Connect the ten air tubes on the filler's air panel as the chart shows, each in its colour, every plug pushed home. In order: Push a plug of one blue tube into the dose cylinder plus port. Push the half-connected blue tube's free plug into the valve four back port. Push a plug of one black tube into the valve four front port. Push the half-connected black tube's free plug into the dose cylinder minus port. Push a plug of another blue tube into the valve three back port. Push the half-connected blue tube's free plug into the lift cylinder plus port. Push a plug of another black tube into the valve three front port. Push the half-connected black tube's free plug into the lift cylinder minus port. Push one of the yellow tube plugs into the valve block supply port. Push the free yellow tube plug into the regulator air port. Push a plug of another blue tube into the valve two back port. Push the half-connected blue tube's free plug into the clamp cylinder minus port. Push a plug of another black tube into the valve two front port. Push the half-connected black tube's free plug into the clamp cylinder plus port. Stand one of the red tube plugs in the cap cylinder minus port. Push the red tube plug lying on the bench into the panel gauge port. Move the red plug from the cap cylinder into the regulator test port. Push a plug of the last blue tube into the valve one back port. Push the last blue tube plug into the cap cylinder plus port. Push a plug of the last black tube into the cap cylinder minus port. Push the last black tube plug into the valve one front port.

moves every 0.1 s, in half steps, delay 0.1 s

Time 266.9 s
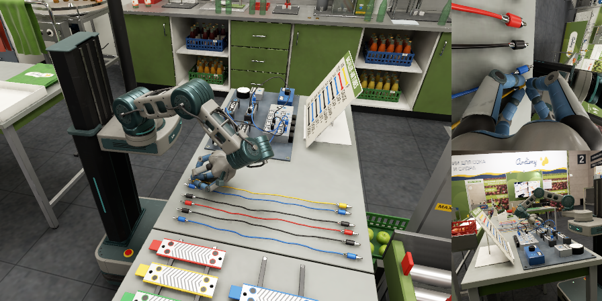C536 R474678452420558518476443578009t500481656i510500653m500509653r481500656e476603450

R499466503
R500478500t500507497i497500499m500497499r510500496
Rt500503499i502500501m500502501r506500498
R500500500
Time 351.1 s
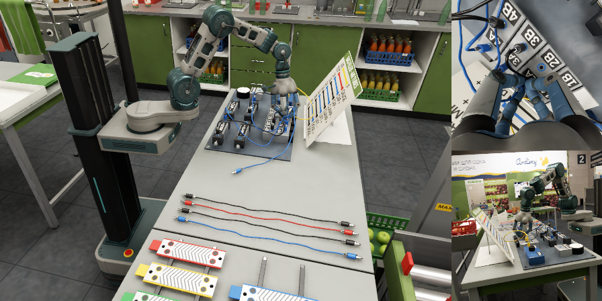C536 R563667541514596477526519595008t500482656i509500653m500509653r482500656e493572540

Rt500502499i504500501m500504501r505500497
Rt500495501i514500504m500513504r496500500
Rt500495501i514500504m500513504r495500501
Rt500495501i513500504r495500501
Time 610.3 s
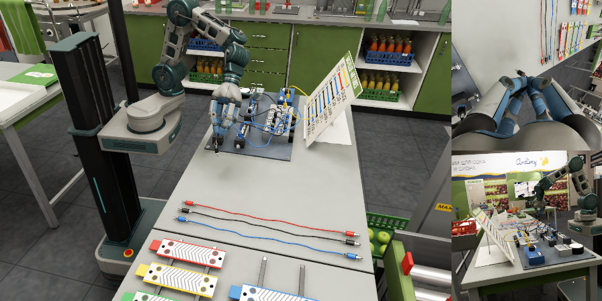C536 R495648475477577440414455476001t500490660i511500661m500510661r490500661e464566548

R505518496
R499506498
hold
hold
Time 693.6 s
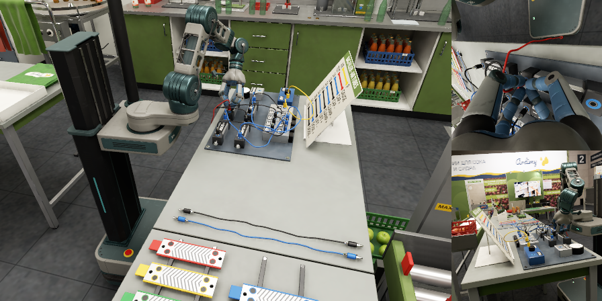C536 R504666560486581444583541539008t500483655i510500652m500510652r484500655e477574554

hold
R500500500
hold
hold
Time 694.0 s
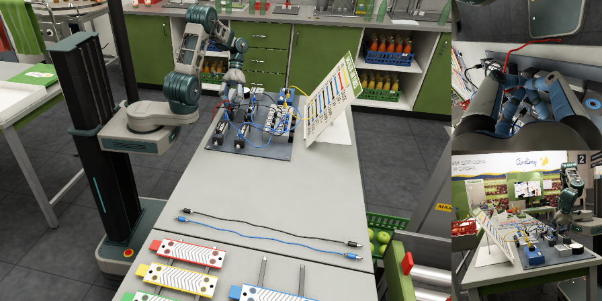C536 R504666560486581444583541539008t500483655i510500652m500510652r484500655e477574554

hold
R500500500
hold
hold
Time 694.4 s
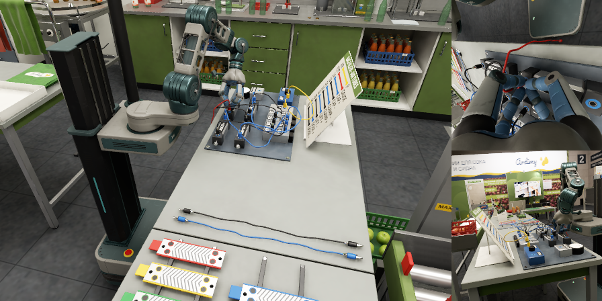C536 R504666560486582444583541539008t500483655i510500652m500510652r484500655e477573554

Ri492500495m500492495
Rr515500492
Rt500506497i498500498m500498498r510500495
Rt500499501i508500503m500508503r500500499
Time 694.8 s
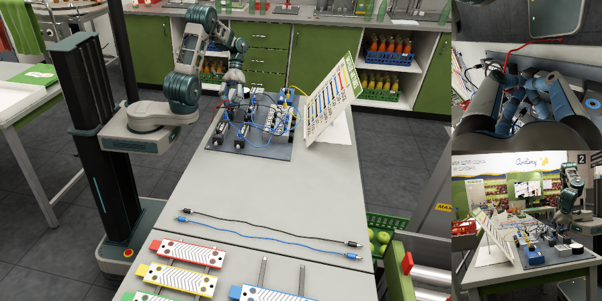C536 R504666560486582444583541539008t500483655i510500652m500510652r484500655e477573554

Rt500494502i515500505m500514505r493500502
R500498500t500493502i514500505m500514505r492500503
R501490508t500494502m500509504r492500503
R505478520502502499500t500495502i504500502r493500503
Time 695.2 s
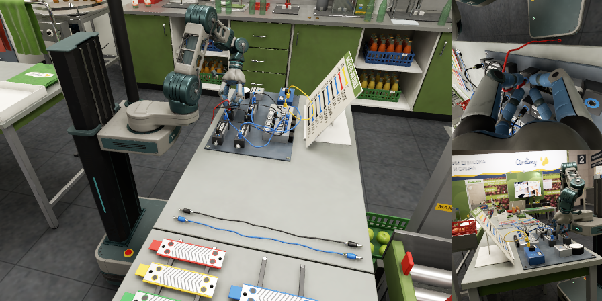C536 R504665561486582444583541539028t500476657i524500657m500524657r478500657e477573555

R507464530507506497500t500499501i501500501r497500501
R508458532513510494500t500497500i503500501m500503500r497500500
R506460524519516494500t500498499i503500500
R504464518521522493500i502500500
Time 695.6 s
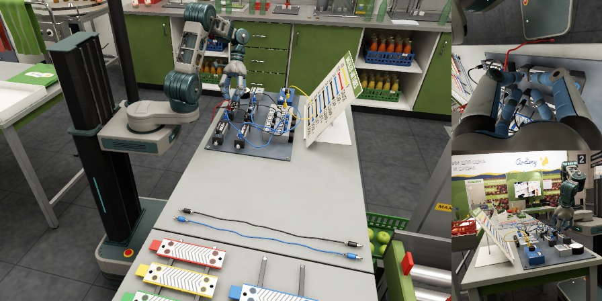C536 R506657568485587453587535536034t500473658i527500658m500526658r474500658e476571552

R502468510521524493500m500501500
R500470509520526491500
R496472506518528492500
R495474502518530492500e494498428
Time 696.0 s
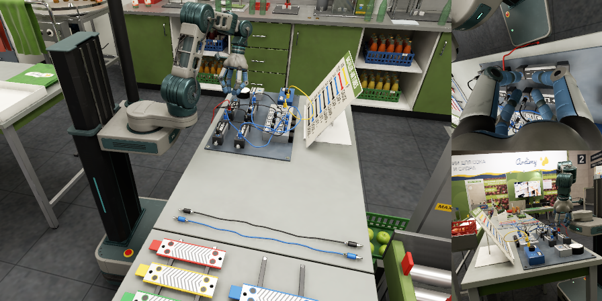C536 R505651570483593469594525523036t500472657i527500658m500527658r473500658e474568538

R494480501514528492500e490500439
R493484499512526492500
R494488501509520496500
R497492499508516499500
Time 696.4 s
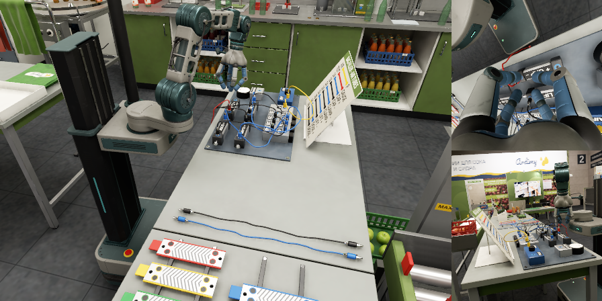C536 R504648571484597479598517507036t500472657i527500658m500527658r473500658e472568528

R499498498
R500500500
R501500502500500500500
hold
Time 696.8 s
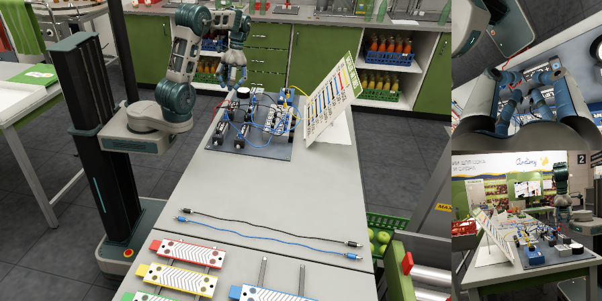C536 R504647571484597482598517504036t500472657i527500658m500527658r473500658e472567527

hold
hold
hold
hold
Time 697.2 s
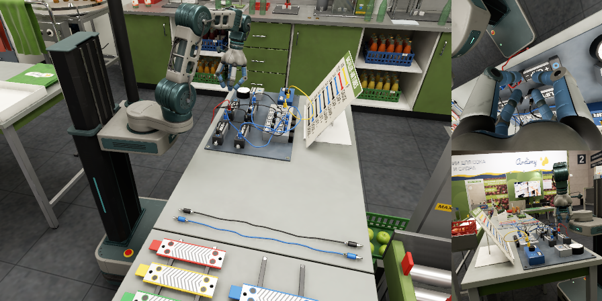C536 R504647571484597482598517504036t500472657i527500658m500527658r473500658e472567527

hold
R495498494503510497500t500504500i496500500m500496500r504500500
R489496485505520496500t500503499i494500498m500494498r506500498
R481494478506526495500t500504500i497500500m500497500r503500500
